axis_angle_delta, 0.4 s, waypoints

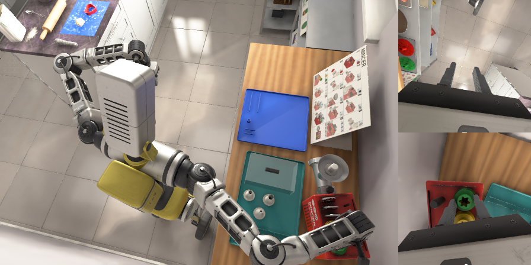R 77 -737 1059, -19 -18 -96, -68 73 0, 41. L 389 204 1125, 0 0 -100, -27 96 0, 40. Base. Camera -113 -379 2076, 34 25 -90, 43 -90 -9

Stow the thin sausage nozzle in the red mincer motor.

right position: 0.5 5.3 2.7; rotation: -0.01 0.00 -1.00 8.7; gripper: 3.7
left rotation: 0.15 -0.99 0.08 0.7
base: 0.0 0.0 0.0
